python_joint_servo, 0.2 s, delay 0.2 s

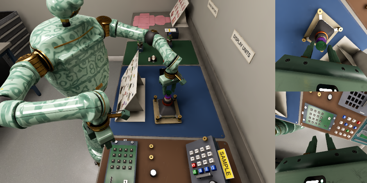R joints 108 47 -97 84 -120 117 116, 517 -299 312, 0 0 -100, 88 -47 0, 30. L joints 81 26 -76 74 115 -116 51, 551 162 188, 0 0 -100, -56 -83 0, 45. Torso joints 418. Base. Camera 787 -448 848, -42 56 -71, 83 56 -5
right.servo_j([1.886, 0.818, -1.684, 1.473, -2.091, 2.036, 2.033])
right.gripper.move(0.030)
left.servo_j([1.415, 0.446, -1.326, 1.292, 2.013, -2.031, 0.898])
left.gripper.move(0.045)
torso.move(0.418)
base.move(0.000, 0.000, 0.000)

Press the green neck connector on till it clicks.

left.servo_j([1.411, 0.447, -1.326, 1.292, 2.010, -2.028, 0.896])
left.gripper.move(0.024)
